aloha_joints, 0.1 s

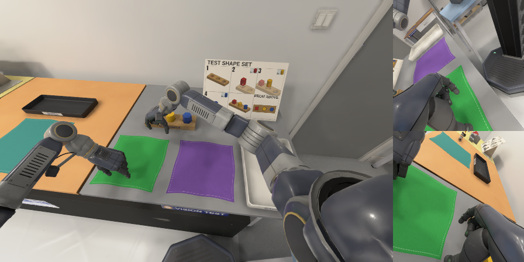R joints 14 68 -63 64 67 -67 -15, 603 12 89, -1 -1 -100, 57 82 -2, 47, tips 15 5 125, 15 90 125, 6 43 73, -10 40 66, -21 39 59. L joints 48 65 -79 75 99 -94 -88, 453 194 37, 0 1 -100, 42 91 1, 43, tips 15 -6 125, 15 -85 126, 6 -44 73, -10 -40 65, -21 -39 59. Torso joints 528. Base. Camera 110 -22 588, 64 -19 -74, -29 -96 0
[0.843, 1.131, -1.373, 1.317, 1.732, -1.635, -1.544, 0.45, 0.015, -0.006, 0.125, 0.015, -0.085, 0.126, 0.006, -0.044, 0.073, -0.010, -0.040, 0.065, -0.021, -0.039, 0.059, 0.242, 1.183, -1.104, 1.115, 1.163, -1.168, -0.255, 0.49, 0.015, 0.005, 0.125, 0.015, 0.090, 0.125, 0.006, 0.043, 0.073, -0.010, 0.040, 0.066, -0.021, 0.039, 0.059, 0.528, 0.000, 0.000, 0.000]

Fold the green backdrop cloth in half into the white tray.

[0.844, 1.131, -1.372, 1.318, 1.732, -1.635, -1.543, 0.51, 0.015, -0.003, 0.124, 0.015, -0.090, 0.126, 0.006, -0.044, 0.074, -0.010, -0.040, 0.066, -0.021, -0.039, 0.060, 0.045, 1.217, -1.077, 0.855, 1.243, -1.091, -0.440, 0.50, 0.015, 0.004, 0.125, 0.015, 0.090, 0.125, 0.006, 0.043, 0.074, -0.010, 0.041, 0.066, -0.021, 0.039, 0.060, 0.529, 0.000, 0.000, 0.000]
